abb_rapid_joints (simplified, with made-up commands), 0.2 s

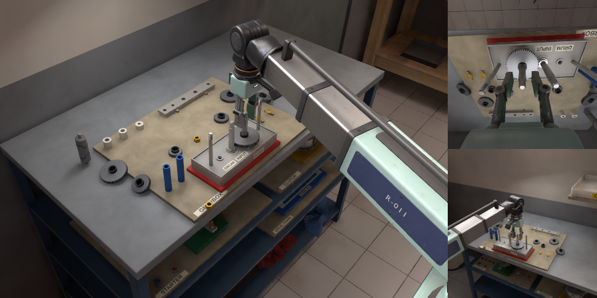R joints 15 98 110 110 0 -98 -16, 701 -175 130, 0 0 -100, -2 100 0, 36. Torso joints 614. Base. Camera 125 540 826, 50 -55 -66, -73 -68 1
MoveAbsJ [15.1,97.9,110.0,110.0,0.1,-97.8,-16.3], v10, fine, tool0;
g_MoveTo 35.7;
Set_torso [614.3];
Set_base [0.0,0.0,0.0];

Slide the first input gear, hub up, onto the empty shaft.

MoveAbsJ [16.0,101.4,123.1,123.1,0.1,-101.4,-19.5], v300, fine, tool0;
g_MoveTo 38.6;
Set_base [-0.2,0.0,0.0];
